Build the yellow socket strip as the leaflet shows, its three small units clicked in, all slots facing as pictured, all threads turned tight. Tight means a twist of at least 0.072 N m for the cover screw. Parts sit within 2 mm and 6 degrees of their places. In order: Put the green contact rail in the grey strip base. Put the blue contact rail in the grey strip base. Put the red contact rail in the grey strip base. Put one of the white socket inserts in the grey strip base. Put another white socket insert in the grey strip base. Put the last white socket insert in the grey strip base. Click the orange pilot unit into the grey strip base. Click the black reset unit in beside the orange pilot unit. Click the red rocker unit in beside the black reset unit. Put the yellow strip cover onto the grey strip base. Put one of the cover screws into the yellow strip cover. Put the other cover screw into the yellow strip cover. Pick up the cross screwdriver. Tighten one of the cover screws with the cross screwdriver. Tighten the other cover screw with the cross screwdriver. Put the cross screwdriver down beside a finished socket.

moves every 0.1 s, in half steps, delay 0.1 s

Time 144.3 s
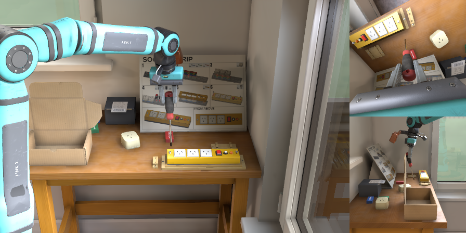C527 R496680625509598515402506520032

R524500515538592479500
R529500512539590473500
R532504507540582468500
R535508502541574462500
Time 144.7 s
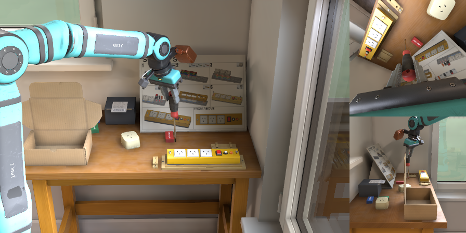C527 R500681628528593524424507565032

R533514499538562459500
R528522496533550458500
R519532494529538456500
R513540493525526457500
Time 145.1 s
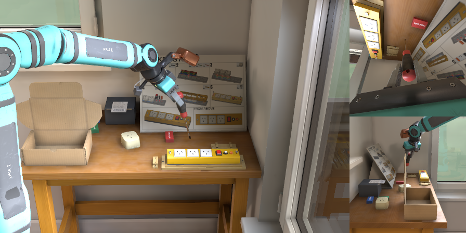C527 R505683628555580525454504589032

R505542495522516462500
R500540498517508467500
R496530499513502477500
R496522499509500484500
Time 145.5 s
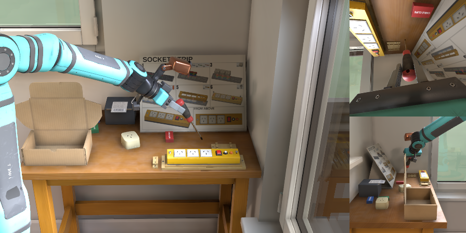C527 R507690627574562527465501594032

R494518499506498490500
R491520498
R482524494
R471530488500500502500
